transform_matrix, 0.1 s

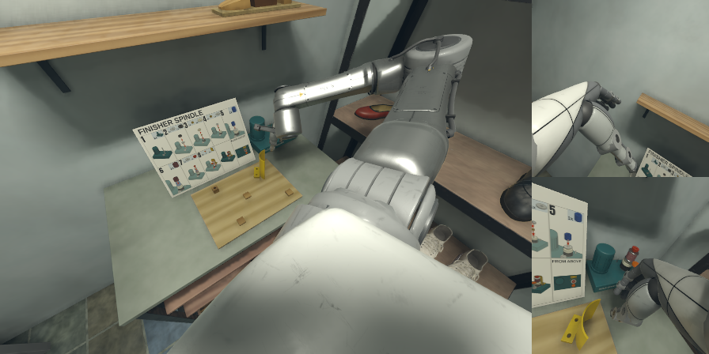R 435 -550 168, 21 3 -98, 46 -88 8, 24, tips 15 30 134, 25 71 135, 7 71 135, -11 43 71. L 505 106 561, 48 -77 -43, -88 -42 -23, 104, tips 9 10 133, 25 -112 135, 6 -113 135, -11 -113 131. Base. Head -53 50. Camera 100 -63 676, 38 -51 -77, -80 -60 0
right matrix: 0.861 0.460 0.214 0.435 0.466 -0.884 0.027 -0.550 0.202 0.076 -0.976 0.168; gripper: 0.024; thumb: 0.015 0.030 0.134; index: 0.025 0.071 0.135; middle: 0.007 0.071 0.135; ring: -0.011 0.043 0.071
left matrix: 0.007 -0.878 0.478 0.505 -0.482 -0.422 -0.768 0.106 0.876 -0.225 -0.426 0.561; gripper: 0.104; thumb: 0.009 0.010 0.133; index: 0.025 -0.112 0.135; middle: 0.006 -0.113 0.135; ring: -0.011 -0.113 0.131
base: 0.000 0.000 0.000
head: -0.921 0.880

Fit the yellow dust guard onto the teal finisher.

right matrix: 0.787 0.588 0.188 0.441 0.589 -0.806 0.055 -0.549 0.184 0.068 -0.981 0.168; thumb: 0.015 0.031 0.134; index: 0.025 0.070 0.135; middle: 0.007 0.070 0.135
